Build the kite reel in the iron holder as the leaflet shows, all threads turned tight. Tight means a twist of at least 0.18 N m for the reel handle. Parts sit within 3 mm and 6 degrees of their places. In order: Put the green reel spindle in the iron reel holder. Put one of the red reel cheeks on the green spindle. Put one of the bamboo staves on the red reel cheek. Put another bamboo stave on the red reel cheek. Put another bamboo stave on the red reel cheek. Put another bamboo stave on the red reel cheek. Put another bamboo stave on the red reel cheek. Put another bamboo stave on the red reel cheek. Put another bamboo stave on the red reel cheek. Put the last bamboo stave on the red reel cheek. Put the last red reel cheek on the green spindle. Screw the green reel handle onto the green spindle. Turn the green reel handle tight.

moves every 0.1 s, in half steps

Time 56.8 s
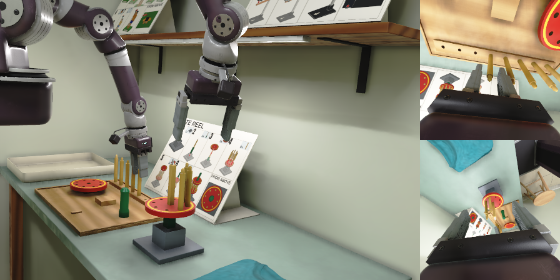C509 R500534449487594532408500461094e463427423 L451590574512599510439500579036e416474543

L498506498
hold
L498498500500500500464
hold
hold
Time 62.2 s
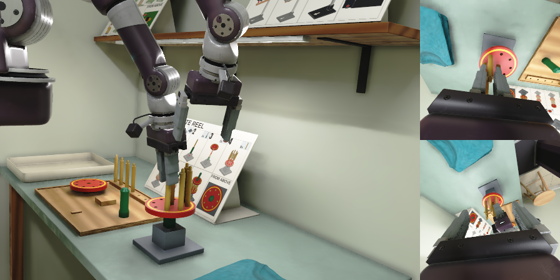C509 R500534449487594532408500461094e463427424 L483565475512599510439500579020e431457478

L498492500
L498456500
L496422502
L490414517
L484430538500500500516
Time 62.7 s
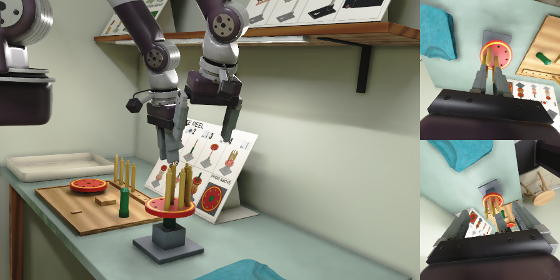C509 R500534449487594532408500461094e463427423 L482551478513599509439501579020e426447480

L473462567
L465494592
L462512600
L462522600
L462526598
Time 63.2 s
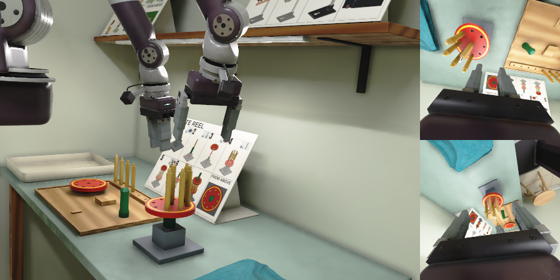C509 R500534449487594532408500461094e463427424 L474552503513599509439501579036e422441493

L462528600
L464528598
L462530600
L462530600
L464528598
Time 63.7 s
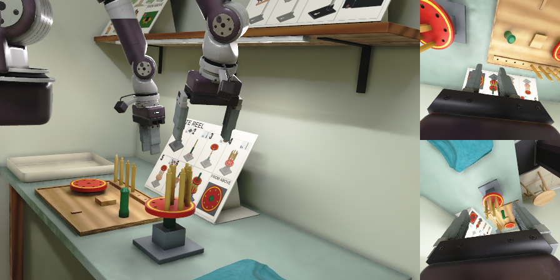C509 R500534449487594532408500461094e463427423 L464560530513599509439500579036e421444510

L464528598
L464530598
L462530598
L464528598
L464528600
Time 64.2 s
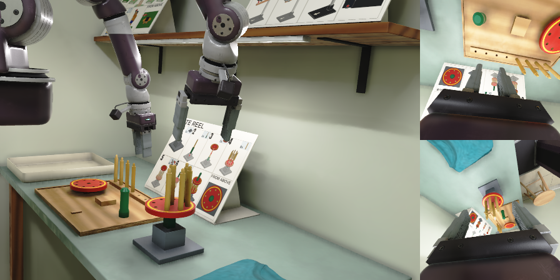C509 R500534449487594532408500461094e463427423 L455568556512599509439500579036e418452528

L464530598
L464530598
L464528594
L464530578
L468528558
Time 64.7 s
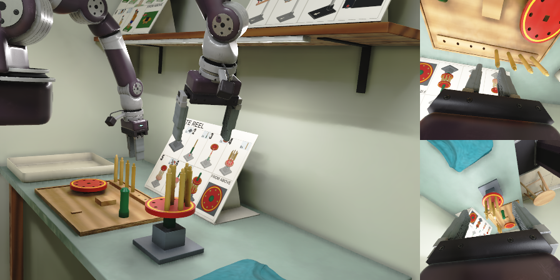C509 R500534449487594532408500461094e463427423 L445577580512599509439500579036e411463544

L479516530
hold
L498498500
L498498498500500500500
hold
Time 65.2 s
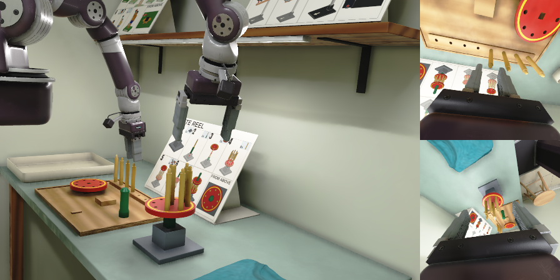C509 R500534449487594532408500461094e463427423 L444578583512599510439500579036e410465546

hold
hold
hold
L500498498
hold
hold
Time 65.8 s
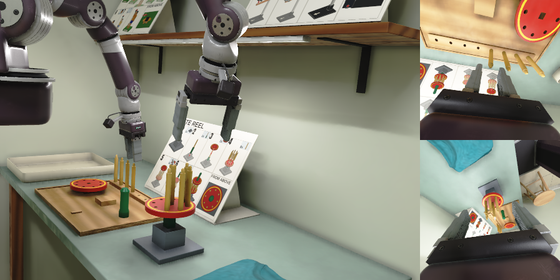C509 R500534449487594532408500461094e463427423 L444578583512599510439500579036e410465546

hold
L500524500
L500548500
L500554500
L498546500
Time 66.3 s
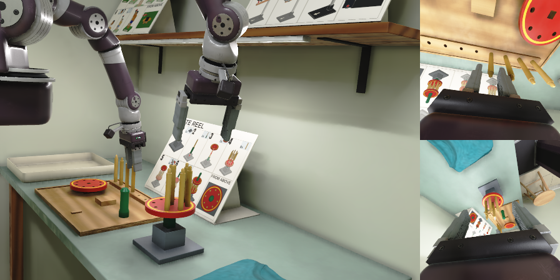C509 R500534449487594532408500461094e463427423 L444588583512599509439500579036e411473548

L498526498
hold
hold
L498498498500500500464
hold
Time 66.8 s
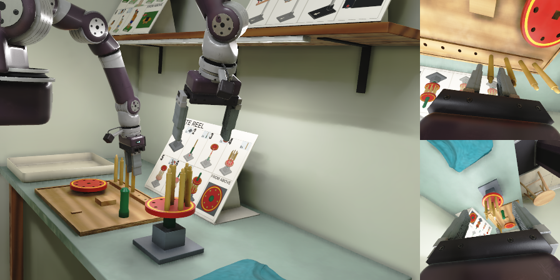C509 R500534449487594532408500461094e463427423 L444590583512599510439500579018e411476548

hold
hold
L498490498
L500452496
L505414489
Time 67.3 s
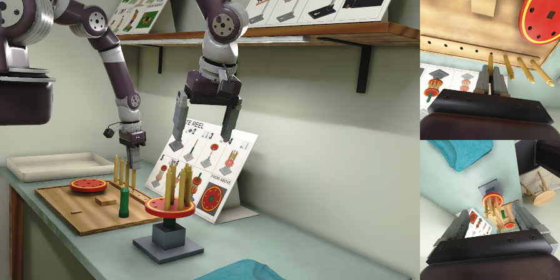C509 R500534449487594532408500461094e463427423 L444584583512599510439500579012e411472547

L518418458
L533438428
L541456411
L544464405
L544468403
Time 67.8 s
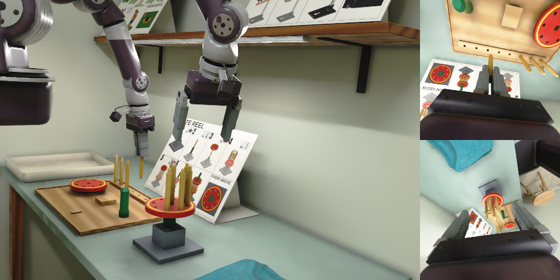C509 R500534449487594532408500461094e463427423 L455569562512599510439499579012e416456535

L542468403
L542466405
L544466403
L544466405
L544468405500500500500
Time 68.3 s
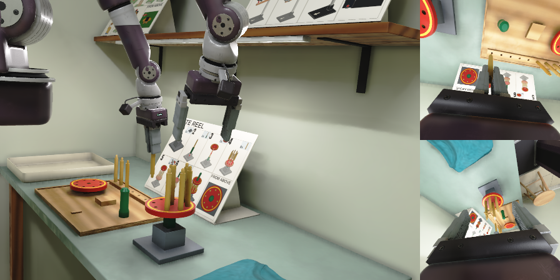C509 R500534449487594532408500461094e463427423 L467561536512599510438499579012e422448517

L544468403
L544468405
L543472407
L541476411
L536484420
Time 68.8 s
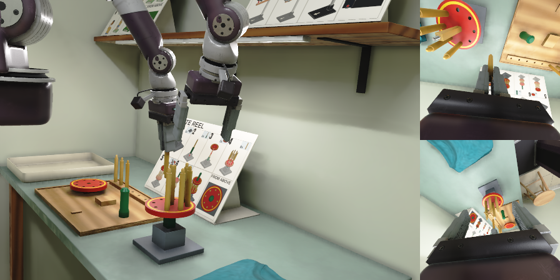C509 R500534449487594532408500461094e463427423 L479554511512599511438499579012e426445501

L533492428
L529500433
L528508439
L516526460
L504540483
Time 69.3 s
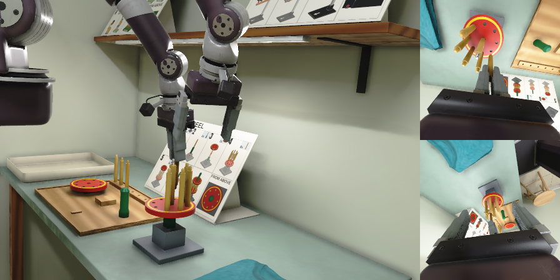C509 R500534449487594532408500461094e463427423 L486558496512599510438499579012e430450491

L500530498
hold
hold
hold
L496498498
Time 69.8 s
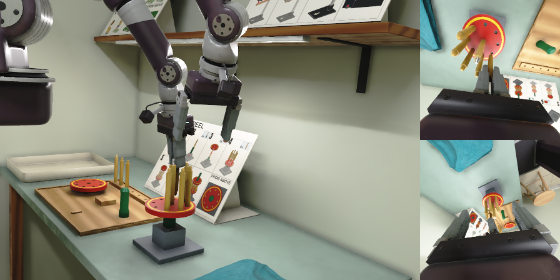C509 R500534449487594532408500461094e463427423 L486560496512599510439500579012e431453491

hold
hold
hold
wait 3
L494506503
L492512505
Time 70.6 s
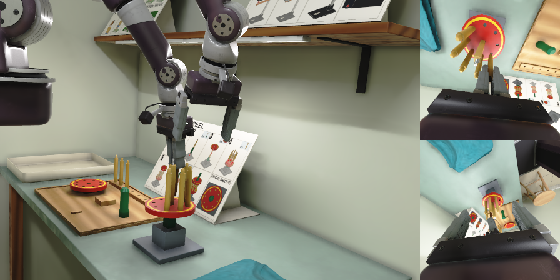C509 R500534449487594532408500461094e463427423 L486561496512599510439500579012e431454491

L494516505
L496516502
L498514500
L498512500
hold
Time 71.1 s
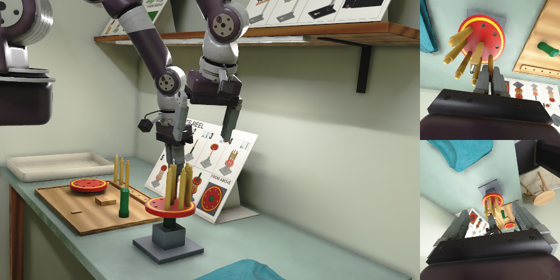C509 R500534449487594532408500461094e463427423 L486566497512599510439500579012e432457491

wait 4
L496498500
hold
hold
L496498502500500500510
L496498502500502500508
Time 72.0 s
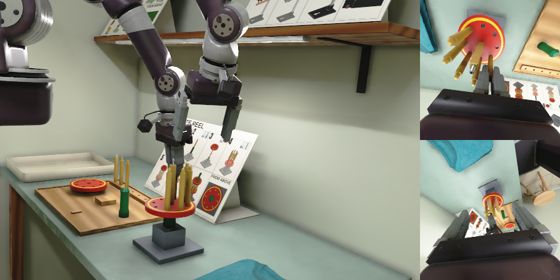C509 R500534449487594532408500461094e463427423 L485566497512599510439500579013e432457491

L498498500
hold
L498492500
L496458500
L496424502
